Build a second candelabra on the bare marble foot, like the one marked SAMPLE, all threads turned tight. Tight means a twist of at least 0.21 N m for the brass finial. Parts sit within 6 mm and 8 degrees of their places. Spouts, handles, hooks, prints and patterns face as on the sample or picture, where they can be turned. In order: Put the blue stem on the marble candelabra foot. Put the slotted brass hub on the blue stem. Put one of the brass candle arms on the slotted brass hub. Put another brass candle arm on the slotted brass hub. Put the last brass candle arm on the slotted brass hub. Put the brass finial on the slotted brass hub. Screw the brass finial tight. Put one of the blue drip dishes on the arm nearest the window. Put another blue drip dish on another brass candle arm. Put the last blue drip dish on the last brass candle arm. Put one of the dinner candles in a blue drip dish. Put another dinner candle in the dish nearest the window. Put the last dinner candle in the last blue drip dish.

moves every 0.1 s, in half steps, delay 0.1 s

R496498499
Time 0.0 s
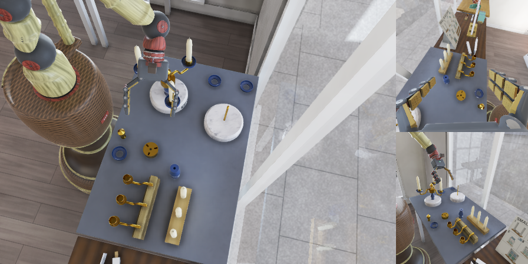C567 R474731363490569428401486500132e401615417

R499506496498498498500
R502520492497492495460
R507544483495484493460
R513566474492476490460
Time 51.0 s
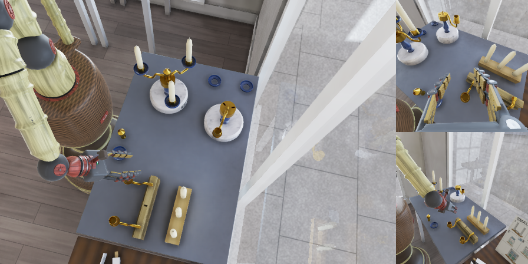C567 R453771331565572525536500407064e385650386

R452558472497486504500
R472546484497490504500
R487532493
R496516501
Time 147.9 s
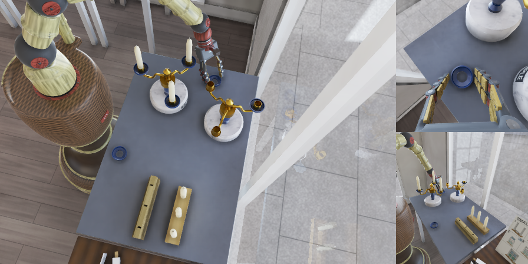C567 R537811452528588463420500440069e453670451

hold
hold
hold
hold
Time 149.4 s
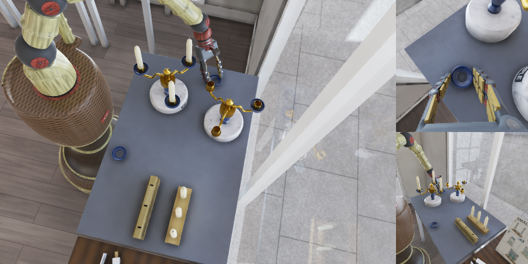C567 R537809452529588463420501440060e453669451

R506414491493500503500
R513398486491498502500
R514394480493496505500
R511392474495494503500
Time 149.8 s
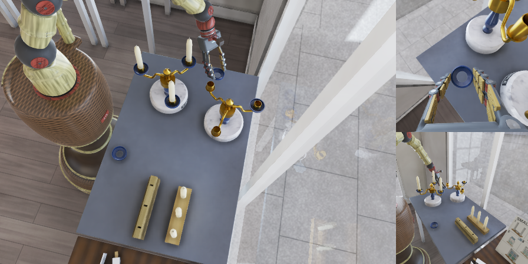C567 R539792450528587459421497439060e449661449

R505392466499490504500
R498394459502486502500
R489400453504484503500
R478408445506480501500
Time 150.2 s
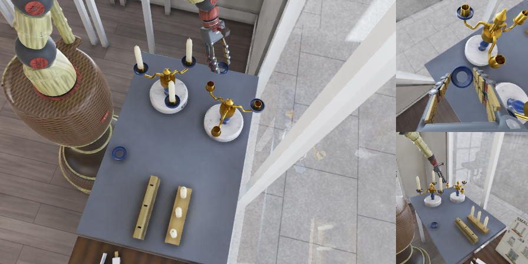C567 R540771443529587461426495433060e442648443

R467416439506478501500
R457432430506478499500
R451450427504478499500
R455480430502482498500
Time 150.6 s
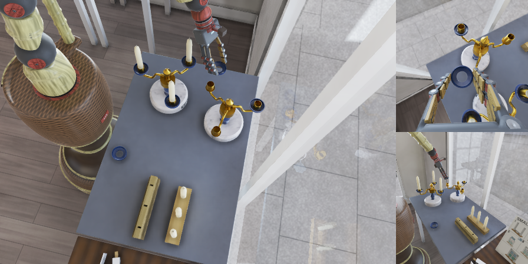C567 R534756430535589470437499422060e428634432

R465500440500486498500
R479514459498490498500
R491514476498494498500
R494508489
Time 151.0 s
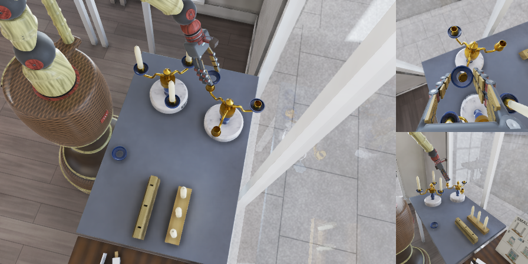C567 R528757420539589475445500416060e420630425

R497500495
hold
hold
hold
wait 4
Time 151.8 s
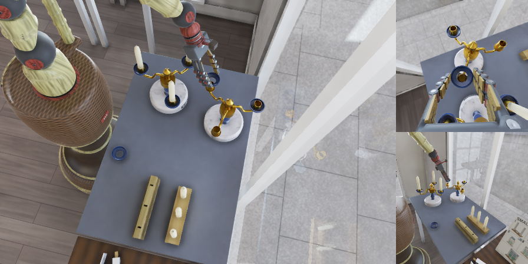C567 R528758419539588474445500416060e420630425

R496498499
R496502499
R496506501
R496508501
R496508501
R494508499
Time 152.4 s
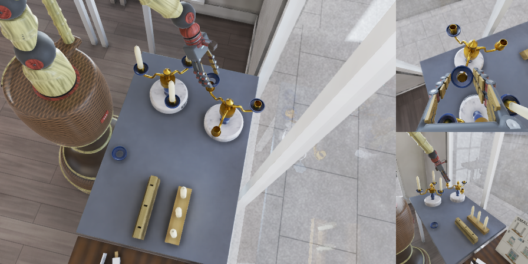C567 R528759419539588474445500416060e420631425

R496508499
R496508499
R496506499
R496506499
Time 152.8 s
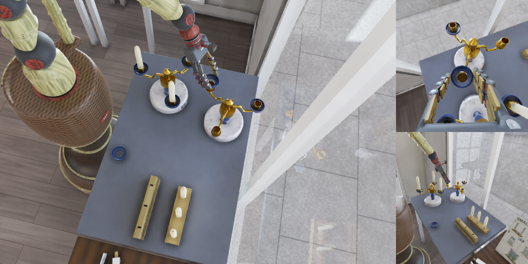C567 R528762420539588474445500416060e421632425

R498506500
R498508500
R498508500
R496508499
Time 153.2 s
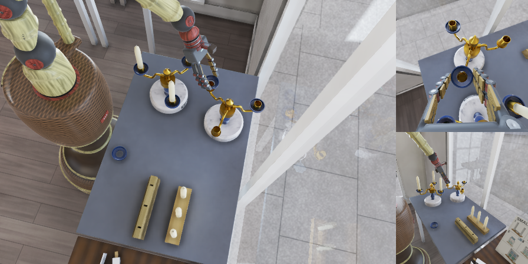C567 R528764420539588474445500416060e422633426

R496508499
R496508499
R496510499
R496514497
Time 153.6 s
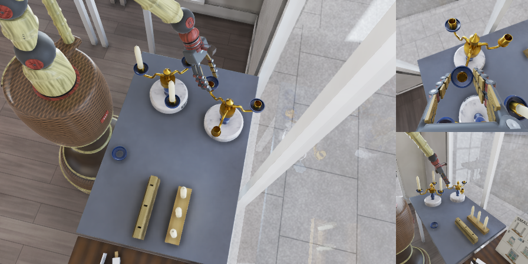C567 R528766420539588474445500416060e423633426

R498510498
R498506500
R496506499
R496506499
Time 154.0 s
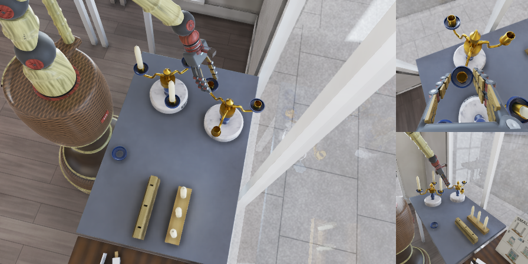C567 R528769420539588474445500416060e425635426

R498508498
R498506500
R498506500
R498500500
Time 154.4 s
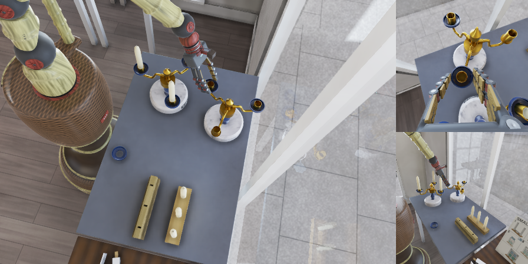C567 R528771419539588474445500416060e426636426

hold
hold
R496498499500500500517
hold
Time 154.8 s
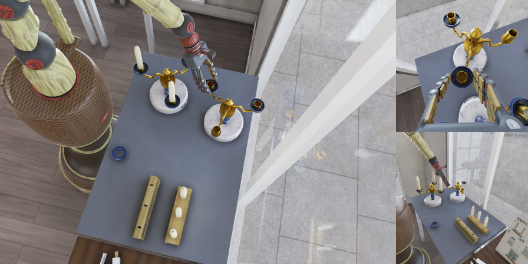C567 R528771420539588474445500416060e426636426

hold
hold
R498498498
hold
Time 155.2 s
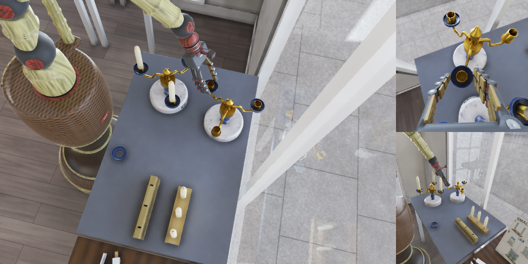C567 R527772420539588474445500416068e426636426

hold
hold
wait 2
R489480504
R482464507
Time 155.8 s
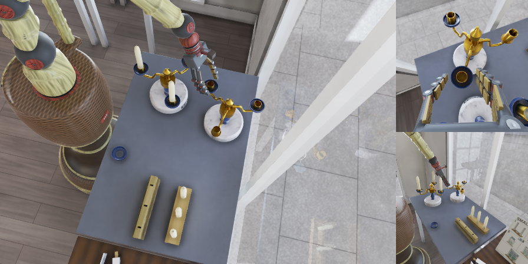C567 R528771420539588474445500416077e426636426

R477442502500496502500
R476436485497490506500
R479428453495488507500
R480430425493488507500
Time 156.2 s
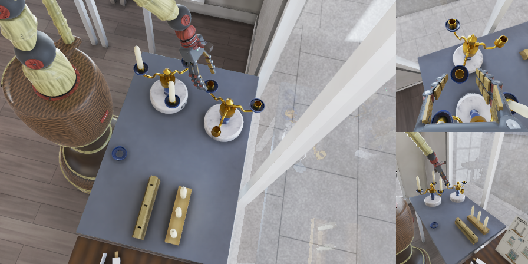C567 R524760419539589475449498414077e419631425

R478436404491490502500
R472446395490492500518
R462458393490494498500
R455464395491496496500
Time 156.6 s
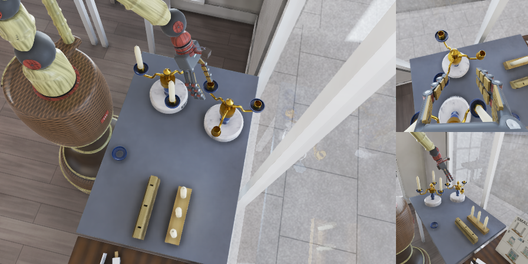C567 R519749399539588473455492411077e410624419

R442478399491498494500
R434486401489498492500
R422500409491498492500
R415508416493500493500
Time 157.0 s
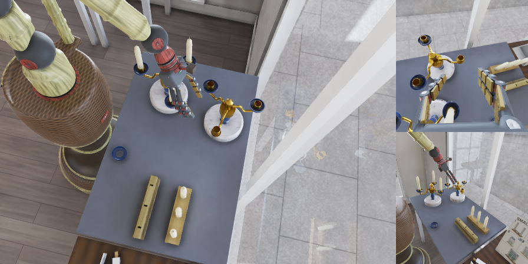C567 R508745379544584469457489410090e399621415

R408520427495500493500
R404528436495500493500
R400536448497498493500
R399540456499498496500
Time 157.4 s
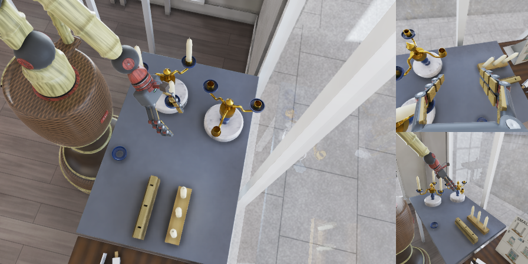C567 R490750365549581467458489410095e386622414

R397548465500498498500
R398552472500496498500
R398558480502496498500
R399560484504494501500e488522508
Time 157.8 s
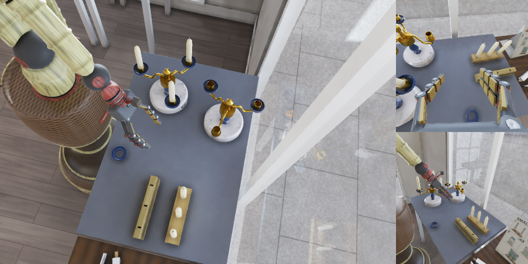C567 R470761358553579470461491409095e376627418

R402566491506494503500e505514495
R405570494505494505500e516512483
R409576498505494507500e520518473
R412578503507492507500
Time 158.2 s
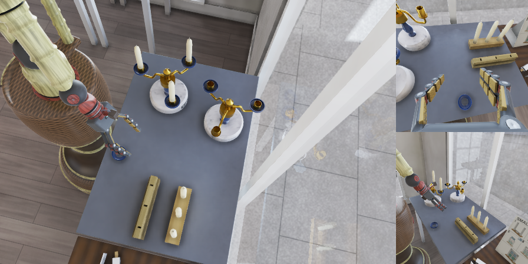C567 R451774357553581476465494406095e376631417

R417582506508490510500
R427584508508490510500
R441582509508490510500
R457572510506490509500
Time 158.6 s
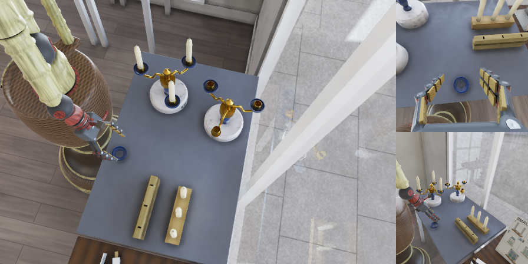C567 R435792358550585484473498404095e381636407

R474552509504494509500
R487534506503496507500
R493514503
R496504501
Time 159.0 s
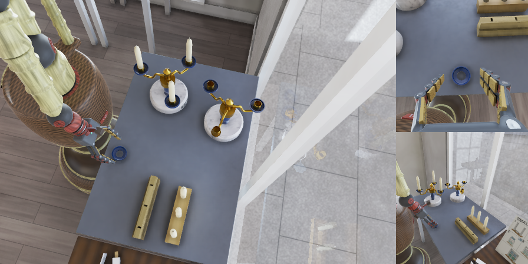C567 R431802359547588490477501403095e384642398

hold
hold
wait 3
R500498502
hold
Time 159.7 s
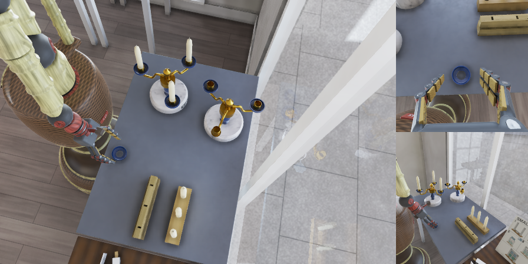C567 R431802359546588489477500403095e384643397

R500498502
hold
hold
R502508502
R504518503
